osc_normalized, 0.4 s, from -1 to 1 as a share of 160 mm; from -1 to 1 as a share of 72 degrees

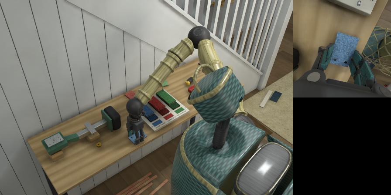R 536 -47 19, 0 0 -100, -99 13 0, 55. Camera -238 686 1289, 51 -53 -68, -72 -69 1

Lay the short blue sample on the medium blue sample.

[0.000, -0.003, 0.088, 0.000, 0.004, -0.007, 0.19]
